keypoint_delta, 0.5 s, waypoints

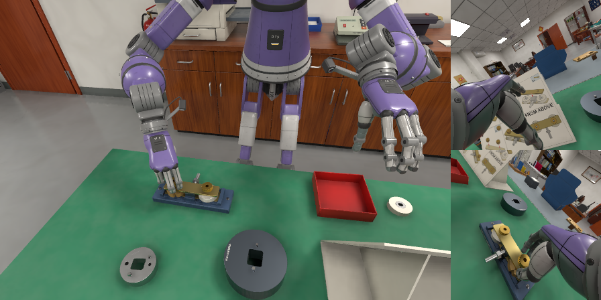R -159 470 437, 0 100 1, 30 1 -95, 34, tips 16 22 124, 24 71 125, 6 71 125, -10 40 65. L 258 306 333, -8 90 -42, -2 42 91, 96, tips 15 12 123, 21 -106 124, 4 -106 125, -13 -107 122. Base. Camera 534, -3 65 76, 100 5 0

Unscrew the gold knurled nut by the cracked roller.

R500500501555500484446499511t499500500i500500500m500500500r500500500 L500501500500500500500500500t500500500r500500500 B500500500
